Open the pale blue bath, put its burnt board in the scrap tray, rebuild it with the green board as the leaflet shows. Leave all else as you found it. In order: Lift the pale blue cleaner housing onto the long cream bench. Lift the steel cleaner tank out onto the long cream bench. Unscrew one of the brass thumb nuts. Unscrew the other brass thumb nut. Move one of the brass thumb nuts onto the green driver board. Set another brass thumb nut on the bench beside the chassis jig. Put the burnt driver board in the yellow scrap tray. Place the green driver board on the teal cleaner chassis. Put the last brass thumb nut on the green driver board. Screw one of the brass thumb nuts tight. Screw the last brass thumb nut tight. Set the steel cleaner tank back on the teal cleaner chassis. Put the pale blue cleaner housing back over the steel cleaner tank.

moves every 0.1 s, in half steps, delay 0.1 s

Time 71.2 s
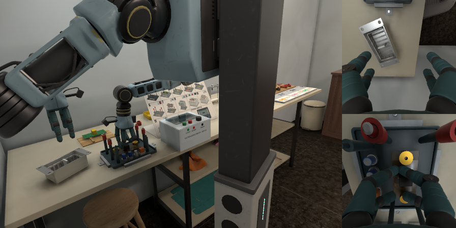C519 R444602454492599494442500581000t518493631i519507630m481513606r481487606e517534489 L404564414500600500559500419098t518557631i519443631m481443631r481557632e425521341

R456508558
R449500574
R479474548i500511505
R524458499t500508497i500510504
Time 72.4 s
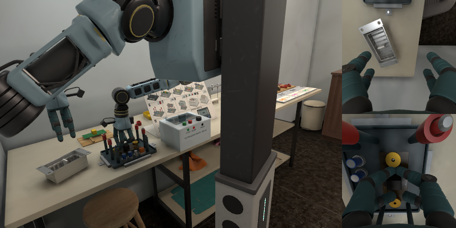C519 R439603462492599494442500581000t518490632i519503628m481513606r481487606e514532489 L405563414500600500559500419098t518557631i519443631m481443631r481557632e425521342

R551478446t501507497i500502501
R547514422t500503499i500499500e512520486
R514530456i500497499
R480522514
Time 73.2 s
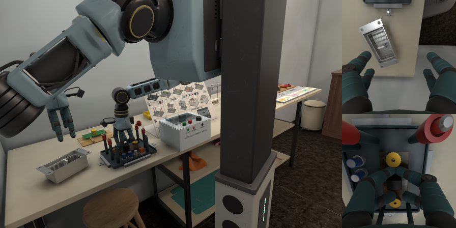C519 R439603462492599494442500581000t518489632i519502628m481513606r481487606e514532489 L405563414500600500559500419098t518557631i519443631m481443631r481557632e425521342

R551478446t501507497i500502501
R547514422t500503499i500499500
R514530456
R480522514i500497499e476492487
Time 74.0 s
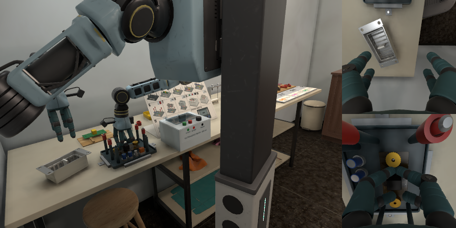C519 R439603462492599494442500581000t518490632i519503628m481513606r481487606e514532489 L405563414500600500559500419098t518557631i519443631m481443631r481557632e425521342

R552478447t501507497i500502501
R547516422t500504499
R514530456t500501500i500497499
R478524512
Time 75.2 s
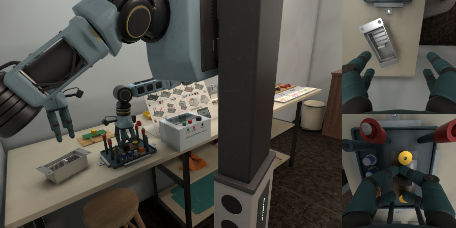C519 R444601454491599494442500581000t519494631i519507630m481513606r481487606e517533491 L405563414500600500559500419098t518557631i519443631m481443631r481557632e425521341

R453510558
R446500574i500501500
R475482540i500509504
R520464498t500506498e516496529
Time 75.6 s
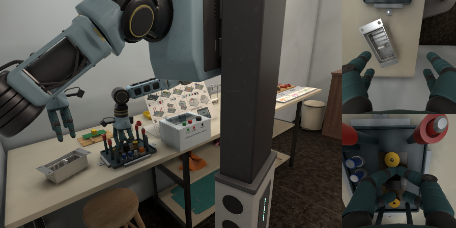C519 R438603462492599493442501581000t518493631i519504629m481513606r481487606e513531489 L404564414500600500559500419098t518557631i519443631m481443631r481557632e425521342

R540462478t500503499i500501501
R537474481t500502499i500499500
R520488492t500501499
Rt500501499i500497499
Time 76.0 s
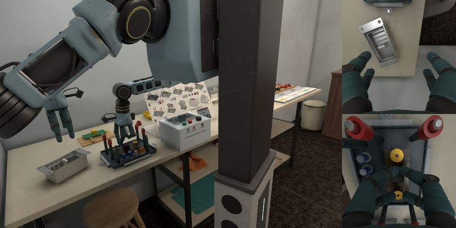C519 R442598460491599494442500581000t518494631i519507630m481513606r481487606e517532493 L405563414500600500559500419098t518557631i519443631m481443631r481557632e425521341

hold
hold
hold
R503474500
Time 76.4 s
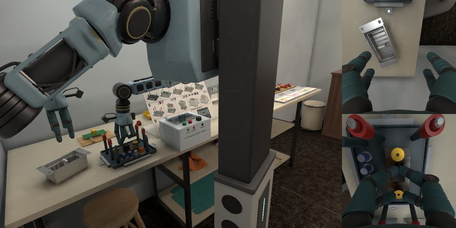C519 R442598460492599494442500581000t518493630i519506630m481513606r481487606e517532493 L404564414500600500559500419098t518557631i519443631m481443631r481557632e425521341

R504452502
R501424501
R503412500
R503408500
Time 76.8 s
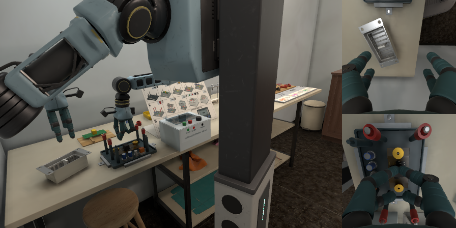C519 R443588460491599494442500581000t518493630i519506630m481513606r481487606e517530495 L404564414500600500559500419098t518557631i519443631m481443631r481557632e425521341

R503416500
R503442500
hold
R503488500
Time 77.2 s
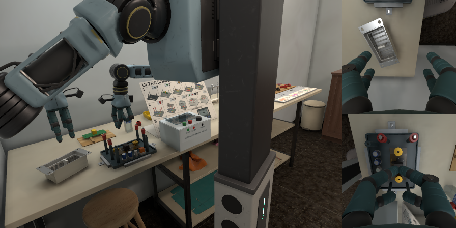C519 R443578460491599494442500581000t518493630i519506630m481513606r481487606e516527497 L404564414500600500559500419098t518557631i519443631m481443631r481557632e425521341

hold
hold
hold
Rt500482501i500514501m500492504r500508504
Rt500479501
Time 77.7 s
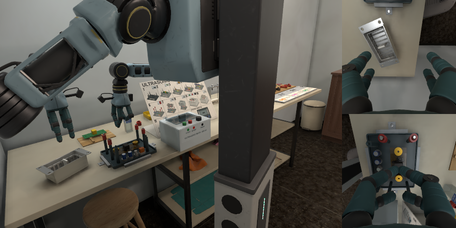C519 R442577460491599494442500581000t518493630i519506630m481513606r481487606e516527497 L404564414500600500559500419098t518557631i519443631m481443631r481557632e425521341

Ri500514501m500493504r500506504
Ri500514501m500499505r500500505
Rm500502506r500497506
Rm500503506r500497506
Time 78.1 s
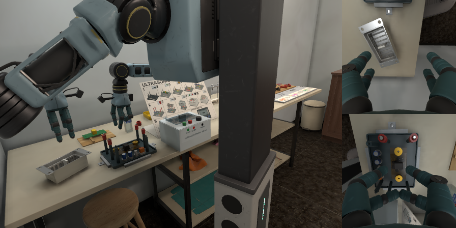C519 R443577460491599494442500581032t518473631i519521631m481507611r481493611e516527497 L404564414500600500559500419098t518557631i519443631m481443631r481557632e425521341

Ri500504500m500504506r500496506
Rm500505506r500496506
Rm500505506r500495506
Rm500505506r500495506
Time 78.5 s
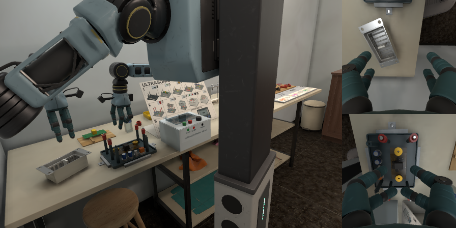C519 R443577460491599494442500581040t518472631i519528631m481511618r481488618e516527497 L404564414500600500559500419098t518557631i519443631m481443631r481557632e425521341

Rm500506505r500494505
Rm500506505r500494505
Rm500507505r500494505
Rm500506505r500494505
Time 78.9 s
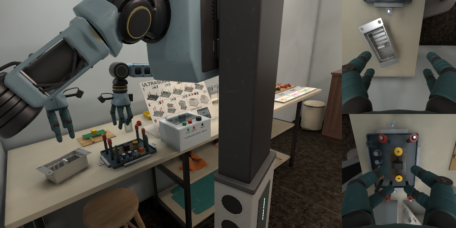C519 R443577460491599494442500581040t518472631i519528631m481517624r481482624e516527497 L404564414500600500559500419098t518557631i519443631m481443631r481557632e425521341

R513494507504500496500m500502502r500498502
R529488519510500488500m500502501r500498501
R539502526512500483500m500503501r500497501
R533538523509500486500
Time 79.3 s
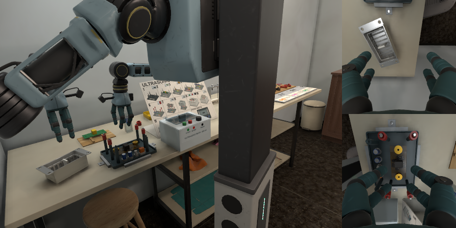C519 R445576461495600497442500581040t518472631i519528631m481523628r481477628e516526498 L404564414500600500559500419098t518557631i519443631m481443631r481557632e425521341

R524572516506500492500e509510495
R514594509m500502501r500498501e507518487
R508596503m500502501r500498501e505520482
R506586500m500502501r500498501
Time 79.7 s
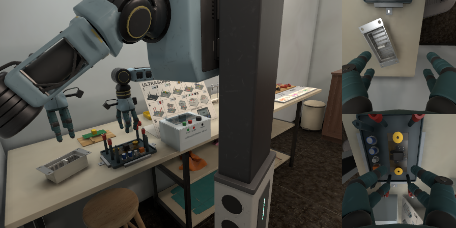C519 R448585464500600500442500581040t518472631i519528631m481525629r481475629e517528498 L404564414500600500559500419098t518557631i519443631m481443631r481557632e425521341

R503564500m500502501r500498501
R503538500m500502501r500498501
R503516500
hold
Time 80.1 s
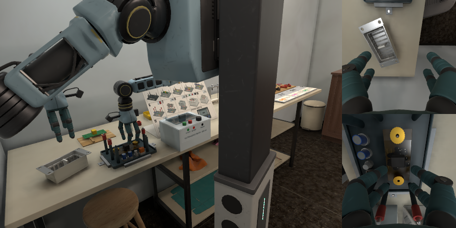C519 R448598464500600500442500581040t518472631i519528631m481528630r481472631e518531495 L404564414500600500559500419098t518557631i519443631m481443631r481557632e425521341

hold
hold
R503508500
R504518499
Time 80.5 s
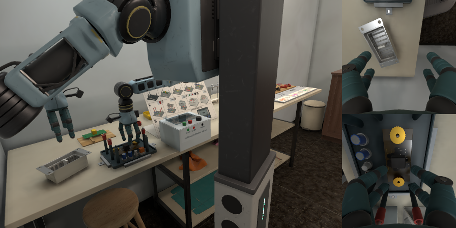C519 R448598464500600500442500581040t518472631i519528631m481528631r481472631e518531495 L404564414500600500559500419098t518557631i519443631m481443631r481557632e425521341

R504526499
R506526500
R504518502
R503510500
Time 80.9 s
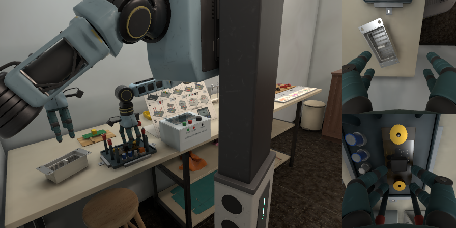C519 R449602464500600500442500581040t518472631i519528631m481528631r481472631e518532493 L404564414500600500559500419098t518557631i519443631m481443631r481557632e425521341

hold
R503500500
hold
hold
Rm500497501r500503501
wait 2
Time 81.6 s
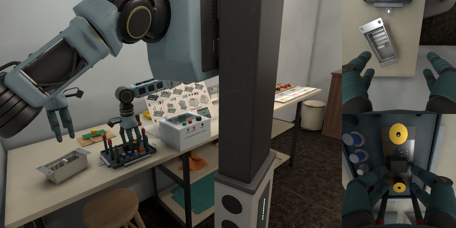C519 R449603464500600500442500581040t518472631i519528631m481527631r481473631e518532493 L404564414500600500559500419098t518557631i519443631m481443631r481557632e425521341

Rm500497501r500503501
Rm500497501r500503501
Rm500497501r500503501
Rm500497501r500503501
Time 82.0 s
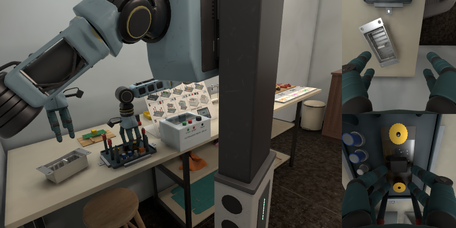C519 R449603464500600500442500581040t518472631i519528631m481524632r481476632e518532493 L404564414500600500559500419098t518557631i519443631m481443631r481557632e425521341

Rm500496501r500504500
Rm500496500r500505500
Rm500495500r500505500
Rm500494499r500505500
Rm500494499r500505499
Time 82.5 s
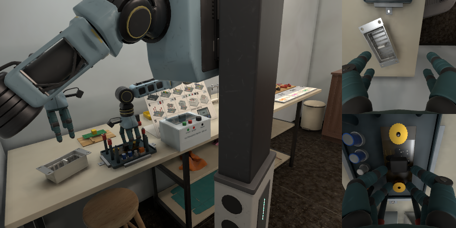C519 R449603464500600500442500581040t518472631i519528631m481520633r481481633e518532493 L404564414500600500559500419098t518557631i519443631m481443631r481557632e425521341

Rm500494499r500506499
hold
R503498500
R503496500
R503492500
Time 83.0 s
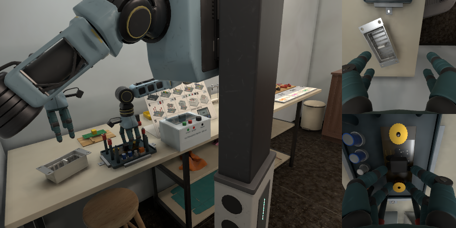C519 R449603464500600500442500581040t518472631i519528631m481519633r481481633e518532493 L404564414500600500559500419098t518557631i519443631m481443631r481557632e425521341

R503490500
R503490500
hold
hold
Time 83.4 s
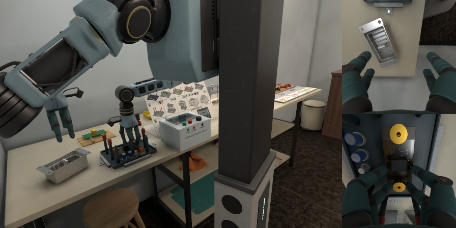C519 R449602464500600500442500581040t518472631i519528631m481519633r481481633e518532493 L404564414500600500559500419098t518557631i519443631m481443631r481557632e425521341

hold
R503478500
R503456500
R501426501
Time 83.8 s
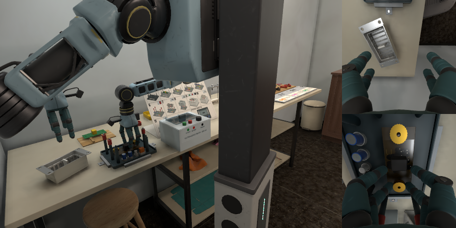C519 R449600464500600500442500582040t518472631i519528631m481519633r481481633e518532494 L404564414500600500559500419098t518557631i519443631m481443631r481557632e425521341

R503404500
R503392500e489468527
R503394500
R503422500
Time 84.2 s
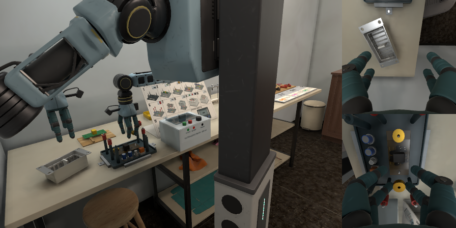C519 R449587464499600500442500581040t518472631i519528631m481519633r481481633e518529497 L404564414500600500559500419098t518557631i519443631m481443631r481557632e425521341

hold
hold
hold
hold
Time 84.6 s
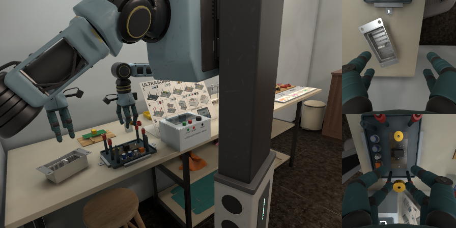C519 R449578464500600500442500581040t518472631i519528631m481519633r481481633e517526499 L404564414500600500559500419098t518557631i519443631m481443631r481557632e425521341

hold
R520490509
R539482518
R566472531
R584464542
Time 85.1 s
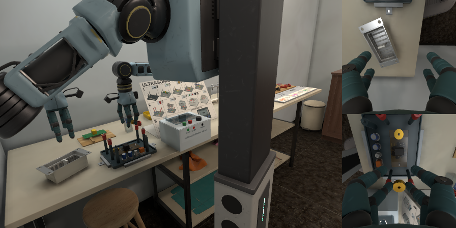C519 R451577465500600500442500581040t518472631i519528631m481519633r481481633e519526501 L404564414500600500559500419098t518557631i519443631m481443631r481557632e425521341

R596460549
R603458551
R605456552
R605454552
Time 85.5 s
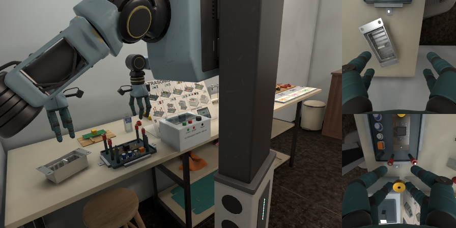C519 R467570473499600500442499581040t518472631i519528631m481519633r481481633e536524511 L404564414500600500559500419098t518557631i519443631m481443631r481557632e425521341

R605456552500498497500e599458546
R602458549
R591462543
R574470534
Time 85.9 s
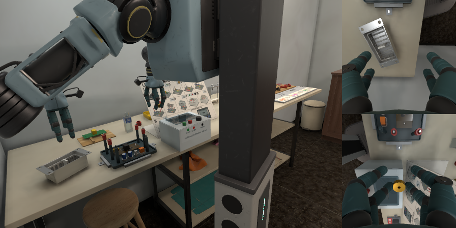C519 R481564480499600500441499581040t518472631i519528631m481519633r481481633e548519517 L404564414500600500559500419098t518557631i519443631m481443631r481557632e425521341

R548480521
hold
hold
hold
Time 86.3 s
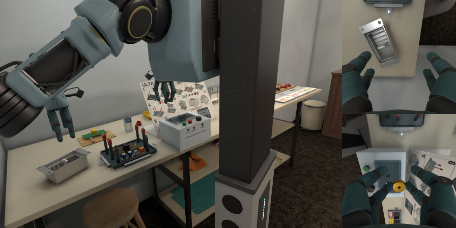C519 R490560484499600500441500581040t518472631i519528631m481519633r481481633e558514519 L405564414500600500559500419098t518557631i519443631m481443631r481557632e425521341

R503498500
hold
Lt500481500i500513501m500513501r500488501
Lt500471500i500522502m500522502r500479502
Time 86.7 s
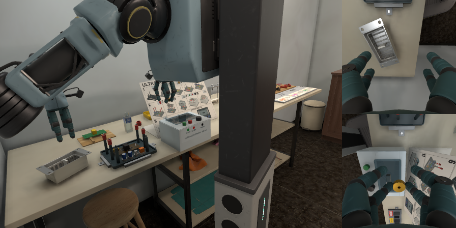C519 R491560485500600500441500581040t518472631i519528631m481519633r481481633e558514519 L404564414500600500559500419098t518557631i519443631m481443631r481557632e425521341

Li500522502m500522502r500479502
Li500518500m500518500r500482500
Li500513498m500512498r500488498
Li500508498m500508498r500491498
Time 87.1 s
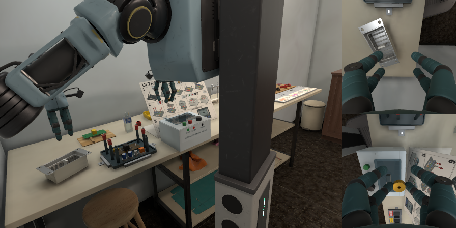C519 R491560485500600500441500581040t518472631i519528631m481519633r481481633e558514519 L404564414500600500559500419047t518529631i519466633m481466633r481535633e425521341

Lr500495498
hold
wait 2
L519504520
L538510546
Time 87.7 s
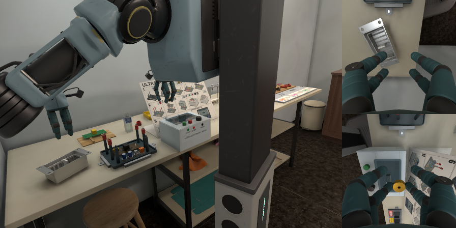C519 R491560485500600500441500581040t518472631i519528631m481519633r481481633e558514519 L404564414500600500559500419041t518528631i519471631m481471631r481529631e425521341

L559518571
L570520588
L577522595e504530585
L580522598e501520588
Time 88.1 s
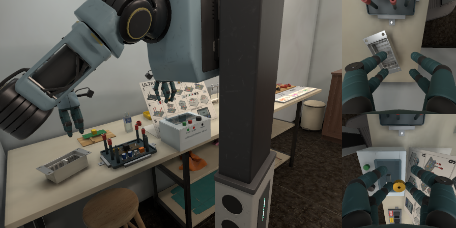C519 R491560485500600500441500581040t518472631i519528631m481519633r481481633e558514519 L413567425500600500559500419041t518528631i519471631m481471631r481528631e425527353

L580524595e505518589
L580524595
L580524595
L578526594
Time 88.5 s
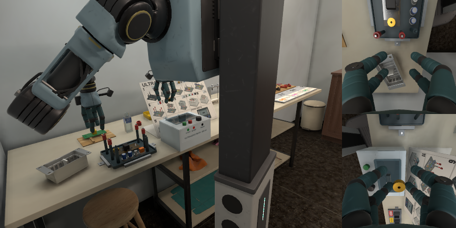C519 R491560485500600500441500581040t518472631i519528631m481519633r481481633e558513519 L426571441500600499559499419041t518528631i519471631m481471631r481528631e427530368

L570546582
L558568566
L536594540
L518608519
